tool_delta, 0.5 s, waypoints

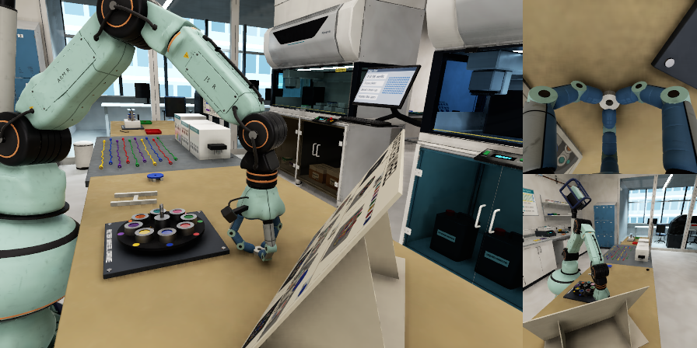R 8 329 565, 1 100 0, -36 0 93, 19, tips 0 -18 132, 15 8 132, -15 8 132. Base. Camera 328, 1 27 96, 100 -4 0

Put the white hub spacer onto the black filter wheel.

R500500482500500500485t500504498i493496496m506498497 B500500500
